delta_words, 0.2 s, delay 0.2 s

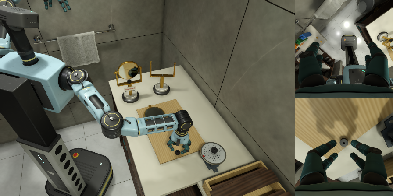R 149 919 573, 0 100 0, 93 0 -36, 32, tips 19 -25 131, 19 24 131, -19 24 131, -19 -24 131. L -543 472 1264, 0 100 0, 94 0 -33, 112, tips 19 66 131, 19 -66 131, -19 -66 131, -19 66 131. Base. Camera 986, -1 70 71, 100 1 0

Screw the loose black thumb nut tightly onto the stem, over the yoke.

R down 32 tipaway 0 close 11t500506500i500495500m500495500r500505500 L right 0 tipaway 0 B500500500
